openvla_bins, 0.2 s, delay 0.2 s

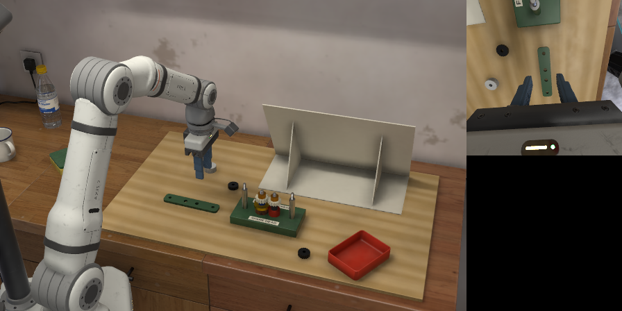R -77 36 1654, 2 83 55, -36 52 -77, 41. Base. Camera 1077, -2 -83 -55

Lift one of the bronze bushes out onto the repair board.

163 134 116 128 128 128 74 128 128 128
